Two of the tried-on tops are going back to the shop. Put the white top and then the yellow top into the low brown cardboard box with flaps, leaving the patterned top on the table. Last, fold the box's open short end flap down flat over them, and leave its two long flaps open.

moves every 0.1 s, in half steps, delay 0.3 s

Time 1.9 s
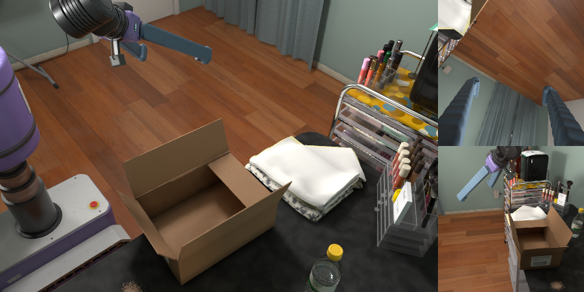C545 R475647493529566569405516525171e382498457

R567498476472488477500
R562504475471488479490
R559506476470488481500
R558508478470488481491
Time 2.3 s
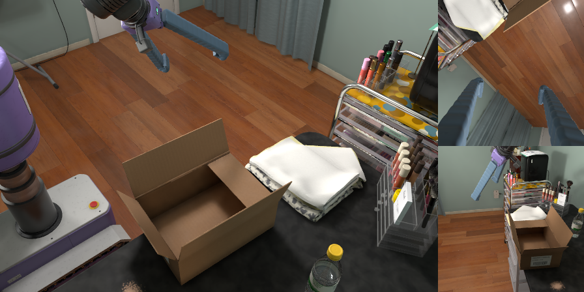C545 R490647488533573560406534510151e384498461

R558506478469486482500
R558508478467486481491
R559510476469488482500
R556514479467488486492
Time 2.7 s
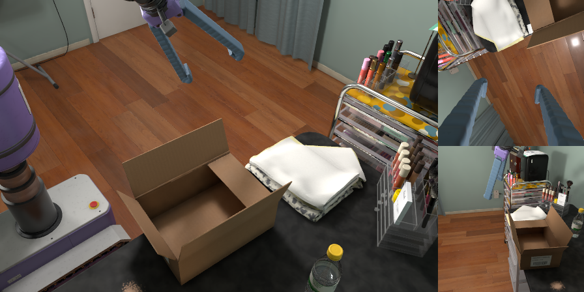C545 R503649483537580547412546491132e386497467

R554520478466486488500
R556522479465486489491
R554522478466486490500
R554522478466486490492
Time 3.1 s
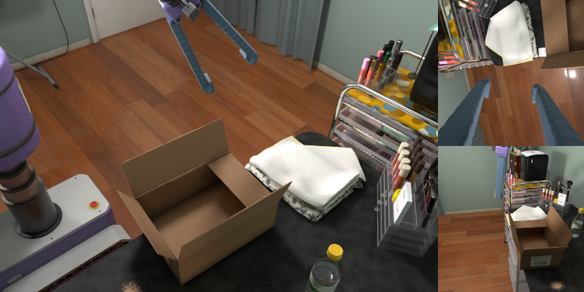C545 R515652478541586531419550470114e389498472

R554522478465486492500
R553522479464486491500
R553524479464486494500
R548526481467488497500
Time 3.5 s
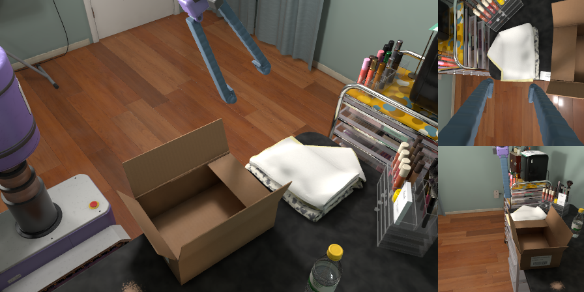C545 R527658474543589515427545449097e395501478

R545526482469488498496
R540526481469488498500
R539524480469490498500
R536526481468490500500
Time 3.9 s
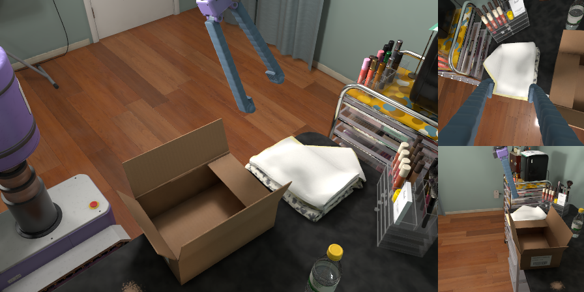C545 R538663469545589498434531432094e403506484

R532526484468488500497
R536536481470488499500
R541550480476490498500
R546568475484492500500
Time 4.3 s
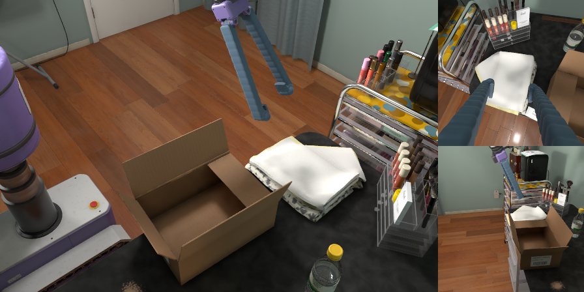C545 R546669466545588482441514421090e411512490

R546584475491494500500
R544590474496496500500
R539588476497496498500
R530574480
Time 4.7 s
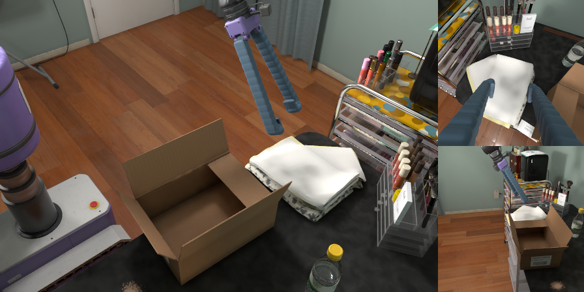C545 R555682462545585473447502416090e422523494

R519556483499498497500
R510532490499498497500
hold
hold
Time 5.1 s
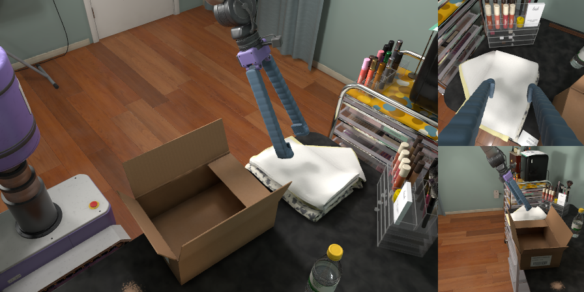C545 R563701458545585473448500414090e433539492

hold
hold
hold
R498494499
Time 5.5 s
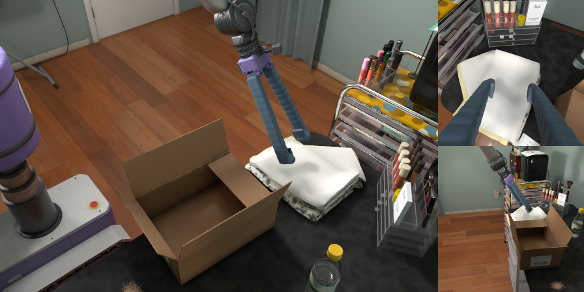C545 R564703457546584473449500414090e435542491

hold
hold
hold
R507522495
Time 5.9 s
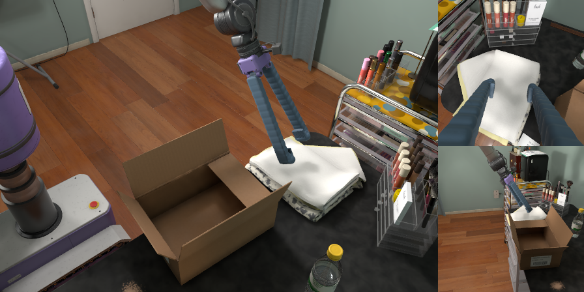C545 R564703457546584473449500414090e435542491

R518546492
R528566491
R529566493500498500500
R525556493
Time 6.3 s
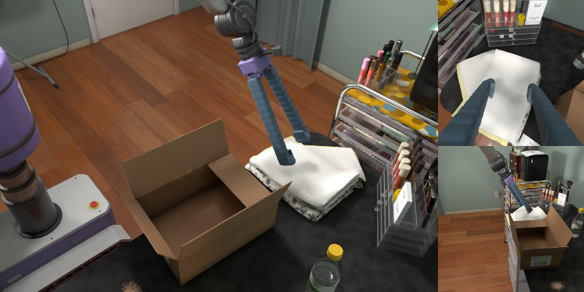C545 R565707457546585473449500414090e436544491

R521546491
R516532495
R512528495
R510526494
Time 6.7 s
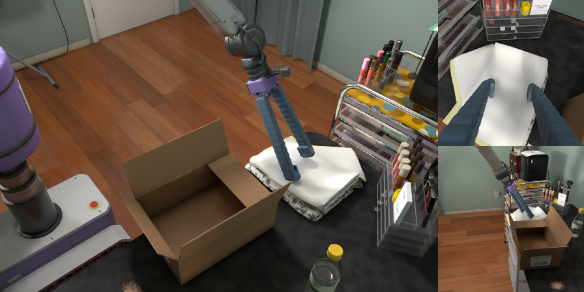C545 R571721455545585473449499414090e443557489

R507526495499500497490
R506514497499500497490
R504504497501500498490
R502504497500500500490
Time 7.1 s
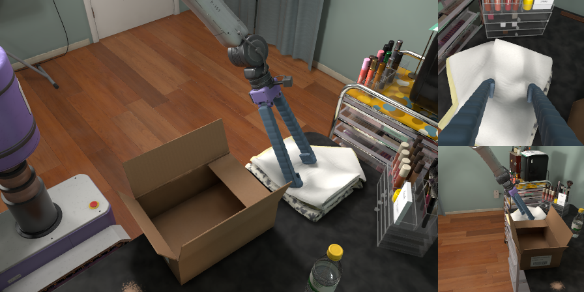C545 R573727454545585473450500414090e446564488

R502506497500500500490
R501506498500500500490
R500504496500500500490
R500506496500500500490
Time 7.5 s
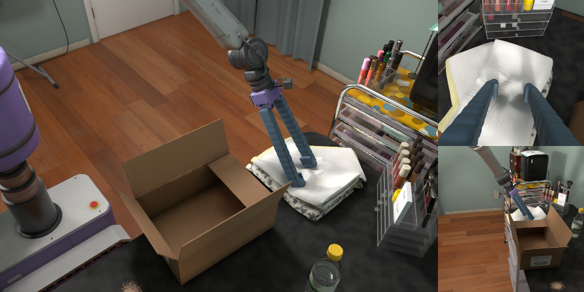C545 R574728454546584473450500414071e446566488

R500506496500500500490
R499504497499500502490
R499502497499500502490
R498504499500500500490
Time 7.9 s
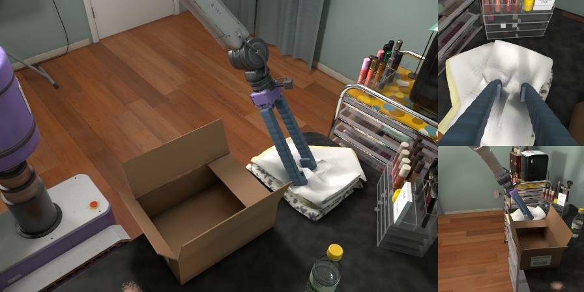C545 R575728454547584473450500414052e446566488

R498502499500500500490
R498502499500500500490
R498504499500500500490
R497504498500500500490
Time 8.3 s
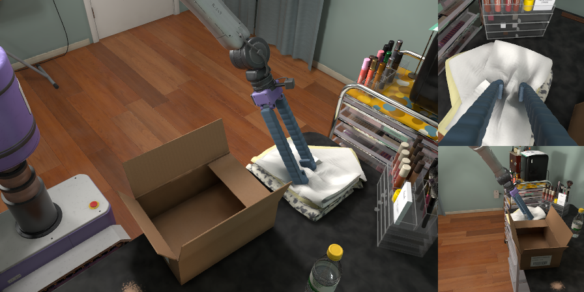C545 R575727453546585473450500413035e446566488

R497504498500500500490
R498504499500500500490
R497504498500500500493
R497502498500500500493
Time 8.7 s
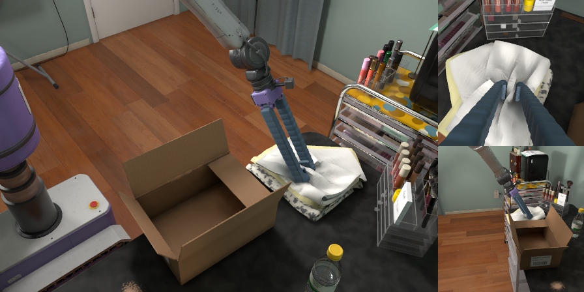C545 R575727453546584473450500413017e446566488

hold
hold
hold
R497484498
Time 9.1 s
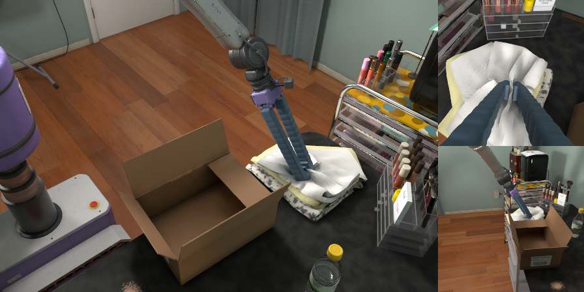C545 R575727454547584473450500413007e446566488

R495458497
R496426495
R496402495
R495388497
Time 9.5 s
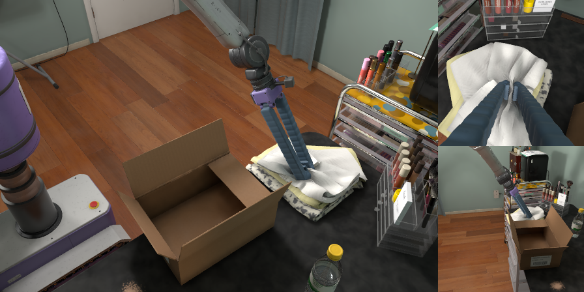C545 R575725454546584473450500413006e446565488

R492386498
R495386497
R495384497
R495384497
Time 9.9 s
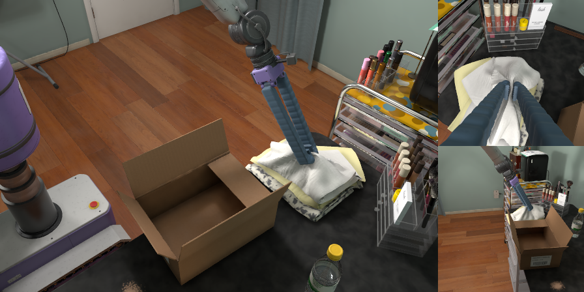C545 R574705453547584473450500413006e440552488

R494382494
R491382495
R488384493
R484386491
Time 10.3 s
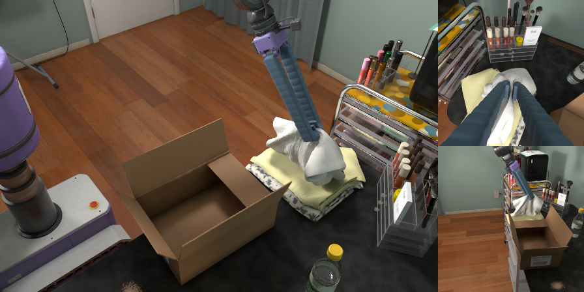C545 R573681452547584473450500413006e432538489

R481388489
R479386488
R476390489
R478404490
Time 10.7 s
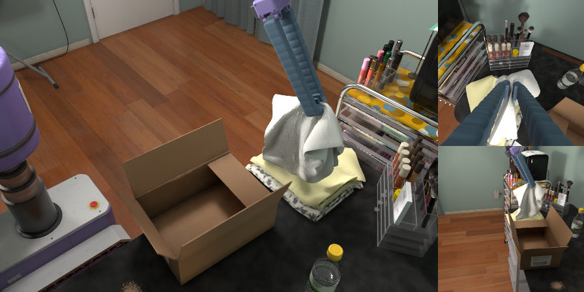C545 R570657451547584473450500413006e424526489

R482424492
R490458494
R497484498
hold
